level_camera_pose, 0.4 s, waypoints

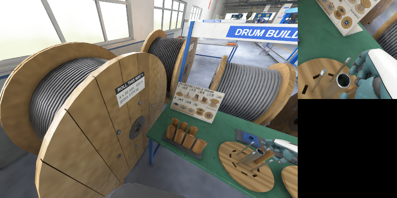R 650 572 233, -19 98 -1, -1 1 100, 21, tips 17 22 107, 17 72 108, 6 44 74, -10 40 66, -22 40 59. Base. Head 12 39. Camera 1564, 0 63 78, 100 0 0
R663643308481598499499501600021t500500500i500500500m500500500r500500500l500500500 B500500500 E500500

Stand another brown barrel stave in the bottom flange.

B531561455
